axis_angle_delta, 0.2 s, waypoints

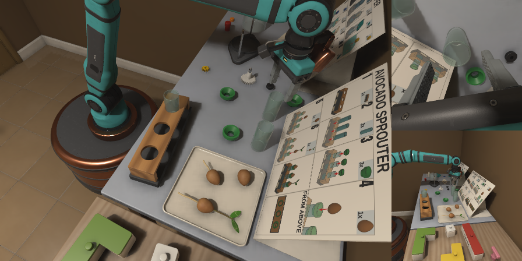R 816 -49 992, 0 0 -100, -66 75 0, 69. Camera 762 -615 1474, -20 56 -80, 94 35 1

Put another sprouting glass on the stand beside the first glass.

position: 0.0 0.0 -2.1
